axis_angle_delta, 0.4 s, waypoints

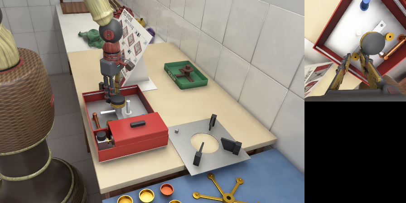R 471 -92 54, 0 0 -100, -58 -82 0, 31. Base. Camera 473 -925 632, 15 80 -58, 99 -15 5

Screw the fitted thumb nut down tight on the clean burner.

position: 0.0 0.0 0.0; rotation: 0.00 0.01 1.00 9.0; gripper: 2.1
base: 0.0 0.0 0.0
